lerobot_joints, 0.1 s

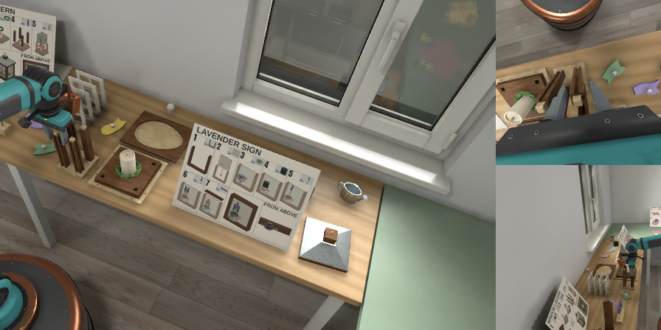R joints 6 -15 119 0 75 -3, 495 -49 911, 0 0 -100, 7 100 0, 42. Base. Camera -260 -740 1953, 65 6 -76, 27 -95 15
{"j1.pos": 6.4, "j2.pos": -14.8, "j3.pos": 119.0, "j4.pos": -0.2, "j5.pos": 75.4, "j6.pos": -2.5, "grip.pos": 39, "forward.pos": 0.0, "left.pos": 0.0, "turn_left.pos": 0.0}

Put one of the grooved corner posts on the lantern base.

{"j1.pos": 6.5, "j2.pos": -14.7, "j3.pos": 119.0, "j4.pos": -0.2, "j5.pos": 75.5, "j6.pos": -2.7, "grip.pos": 2, "forward.pos": 0.2, "left.pos": 0.0, "turn_left.pos": 0.0}
